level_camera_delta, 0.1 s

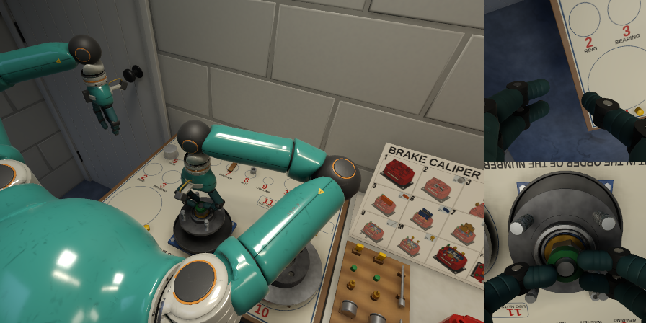R -83 578 447, 0 100 0, -91 0 41, 16, tips 0 -15 124, 12 17 126, -12 19 130. L -385 499 688, 0 100 0, 70 0 -71, 30, tips 0 24 146, 12 -23 146, -12 -23 147. Base. Camera 710, 3 67 74, 100 -5 0

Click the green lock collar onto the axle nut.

R502503499499500499501t500499503i500500504m500498499 L501500501500500500501t500500500i500501500m500500500 B500500500
